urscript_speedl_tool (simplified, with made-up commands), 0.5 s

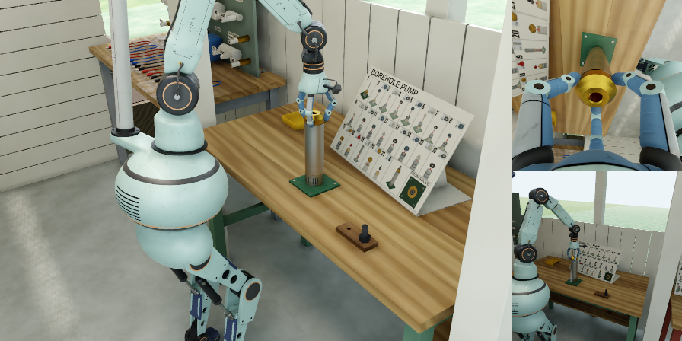R 141 647 1467, 1 100 0, -98 1 -18, 53, tips 0 -35 147, 29 17 146, -30 17 146. Base. Camera 880, -3 49 87, 100 6 0

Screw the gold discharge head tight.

speedl(in_tool([0.000, 0.000, 0.000, 0.00, 0.00, -0.82]), a=5)
rq_move(134)
set_thumb([0.000, -0.026, 0.004])
set_index([0.031, 0.015, 0.004])
set_middle([-0.025, 0.017, 0.004])
set_base([0.000, 0.000, 0.000])
